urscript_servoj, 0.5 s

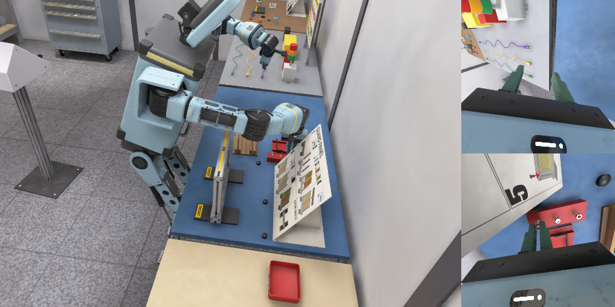R joints 100 5 -100 63 -93 76 151, 553 -13 61, 0 0 -100, -100 3 0, 8. L joints 126 80 -111 115 57 -107 13, 397 561 230, 0 64 -77, -30 -74 -61, 56. Torso joints 464. Base. Camera 367 -1298 1043, -5 78 -63, 99 12 6
servoj([1.7470, 0.0893, -1.7520, 1.0929, -1.6263, 1.3226, 2.6273]) # right
rq_move(236) # right
servoj([2.2000, 1.3971, -1.9366, 2.0035, 1.0029, -1.8655, 0.2299]) # left
rq_move(124) # left
set_torso([0.464])
set_base([0.000, 0.000, 0.0000])

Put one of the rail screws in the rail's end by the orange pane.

servoj([1.8272, 0.1549, -1.7165, 1.2248, -1.5865, 1.3955, 2.5378]) # right
rq_move(255) # right
set_base([0.000, 0.000, 0.0003])
